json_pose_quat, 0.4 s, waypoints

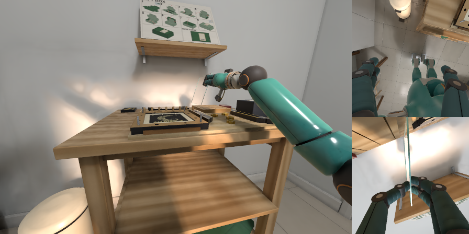R 669 -401 958, 100 -7 0, 7 95 30, 0, tips 0 -7 144, 12 6 146, -12 5 146. L 359 192 1070, 0 0 -100, 0 -100 0, 126, tips 0 75 145, 12 -74 147, -12 -74 147. Base. Camera 178 -35 924, 91 -36 -22, -37 -93 0
{"right": {"position": [0.669, -0.401, 0.958], "rotation": [0.701, 0.134, 0.695, 0.084], "gripper": 0.000, "thumb": [0.000, -0.007, 0.144], "index": [0.012, 0.006, 0.146], "middle": [-0.012, 0.005, 0.146]}, "left": {"position": [0.359, 0.192, 1.070], "rotation": [0.000, 1.000, 0.000, 0.000], "gripper": 0.126, "thumb": [0.000, 0.075, 0.145], "index": [0.012, -0.074, 0.147], "middle": [-0.012, -0.074, 0.147]}, "base": [0.000, 0.000, 0.000]}

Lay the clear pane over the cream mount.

{"right": {"position": [0.658, -0.378, 0.963], "rotation": [0.634, 0.241, 0.669, 0.303], "thumb": [0.000, 0.024, 0.121], "index": [0.012, -0.021, 0.130], "middle": [-0.012, -0.021, 0.130]}}
